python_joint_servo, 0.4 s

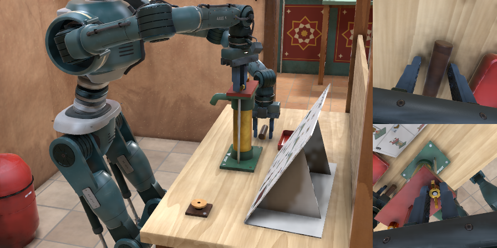R joints 107 21 -103 86 106 -85 -85, 491 -63 267, 0 0 -100, -54 -84 0, 17. L joints 79 28 -108 71 88 -64 -45, 533 180 16, 1 -1 -100, 100 0 1, 44. Torso joints 417. Base. Camera 744 -1389 681, -28 89 -37, 96 29 -3
right.servo_j([1.869, 0.361, -1.791, 1.494, 1.857, -1.483, -1.480])
right.gripper.move(0.017)
left.servo_j([1.374, 0.497, -1.878, 1.244, 1.533, -1.125, -0.793])
left.gripper.move(0.044)
torso.move(0.417)
base.move(0.000, 0.000, 0.000)

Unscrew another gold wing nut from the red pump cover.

right.servo_j([1.877, 0.362, -1.783, 1.491, 1.864, -1.493, -1.482])
right.gripper.move(0.007)
left.servo_j([1.375, 0.498, -1.878, 1.245, 1.532, -1.125, -0.792])
